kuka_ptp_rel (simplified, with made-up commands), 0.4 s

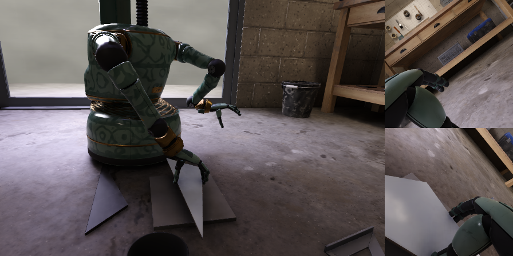R joints 86 38 33 93 -28 14 -55, 391 -159 55, 0 1 -100, 76 65 1, 73, tips 13 -4 105, 17 83 105, 3 81 105. L joints 80 -5 -9 126 38 106 46, 318 300 142, 56 26 -79, -56 -58 -59, 81, tips 13 10 103, 18 -89 104, 4 -90 105. Torso joints 8. Camera 739 -711 419, -51 81 -29, 84 54 4

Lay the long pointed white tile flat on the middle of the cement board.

R: PTP_REL {A1 -9.15, A2 2.05, A3 7.61, A4 -7.27, A5 -6.46, A6 -3.36, A7 0.53}
R: GRIP(58.3)
L: GRIP(80.5)
